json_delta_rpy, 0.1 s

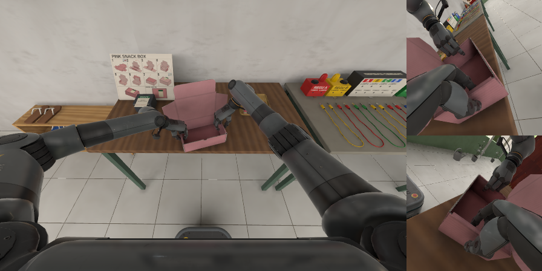R 648 -104 846, 1 -1 -100, -26 96 -1, 16, tips 17 25 124, 25 67 125, 6 47 77, -13 40 67. L 579 115 834, 4 -4 -100, -34 94 -5, 0, tips 16 -37 123, 24 -57 124, 6 -48 64, -14 -42 56. Base. Head 0 52. Camera 122 -3 1426, 62 0 -78, 0 -100 0

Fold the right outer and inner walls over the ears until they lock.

{"right": {"position": {"x": 0.3, "y": 0.7, "z": 0.2}, "rotation": {"roll": 0.0, "pitch": 0.0, "yaw": 0.2}, "grip": 0.14, "middle": {"middle_x": 0.0, "middle_y": -1.3, "middle_z": 0.2}, "ring": {"ring_x": -0.5, "ring_y": 1.1, "ring_z": 0.9}}, "left": {"position": {"x": -0.3, "y": 1.0, "z": 0.2}}}
